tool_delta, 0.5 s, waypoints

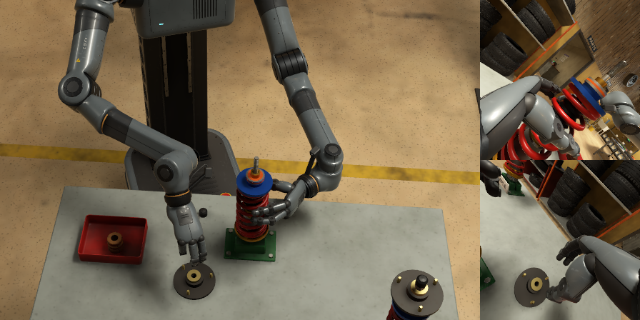R -72 1568 1028, -1 100 0, 32 1 -95, 58, tips 17 9 124, 27 84 125, 6 84 125, -13 40 67. L 84 1505 1135, -100 0 -1, -1 10 100, 96, tips 17 13 122, 29 -107 123, 6 -108 124, -13 -39 67. Base. Camera 1725, 2 77 64, 100 -3 0

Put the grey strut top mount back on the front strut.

R493501589500500501501t500499499i500500500m500500500r500500500 L502501506499500500500t500500500i500500500m500500500r500499504 B500500500
